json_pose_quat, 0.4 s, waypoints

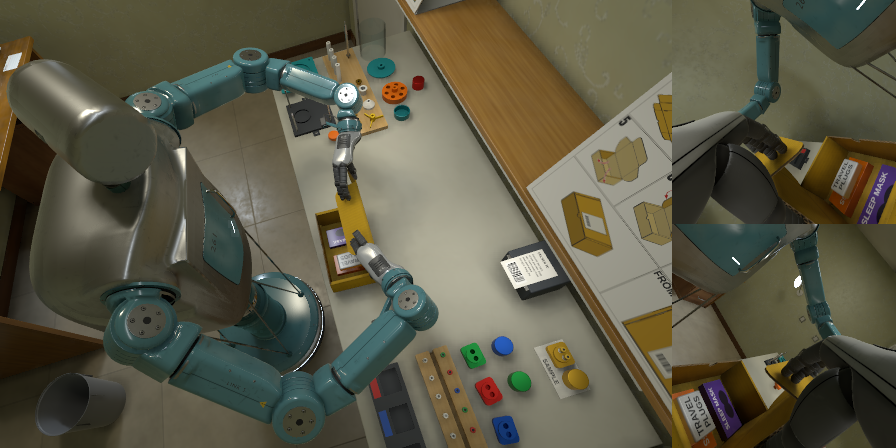R 461 -111 191, 2 48 -88, -40 81 43, 87, tips 14 -4 124, 21 97 126, 4 99 125. L 461 100 192, 2 -48 -88, 39 81 -43, 86, tips 13 4 124, 21 -96 126, 5 -99 125. Base. Camera 419 -429 993, -2 47 -88, 97 -20 -13
{"right": {"position": [0.461, -0.111, 0.191], "rotation": [0.059, -0.197, 0.949, 0.241], "gripper": 0.087, "thumb": [0.014, -0.004, 0.124], "index": [0.021, 0.097, 0.126], "middle": [0.004, 0.099, 0.125]}, "left": {"position": [0.461, 0.100, 0.192], "rotation": [0.060, 0.192, 0.950, -0.240], "gripper": 0.086, "thumb": [0.013, 0.004, 0.124], "index": [0.021, -0.096, 0.126], "middle": [0.005, -0.099, 0.125]}, "base": [0.000, 0.000, 0.000]}

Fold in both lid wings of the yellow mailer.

{"right": {"position": [0.449, -0.101, 0.180], "rotation": [0.018, -0.098, 0.933, 0.346], "gripper": 0.066, "thumb": [0.016, 0.003, 0.125], "index": [0.021, 0.095, 0.127], "middle": [0.004, 0.095, 0.126]}, "left": {"position": [0.449, 0.088, 0.180], "rotation": [0.019, 0.097, 0.933, -0.346], "gripper": 0.081, "thumb": [0.016, -0.001, 0.126], "index": [0.021, -0.093, 0.126], "middle": [0.004, -0.097, 0.126]}}
